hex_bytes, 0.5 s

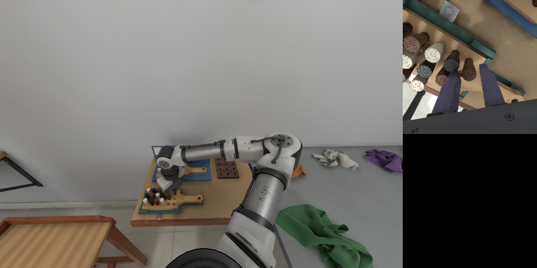R -122 581 339, 1 100 1, 69 -1 72, 27. Base. Camera 647, 0 60 80, 100 0 0

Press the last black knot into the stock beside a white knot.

7FF8215DF80180D801C80800800800
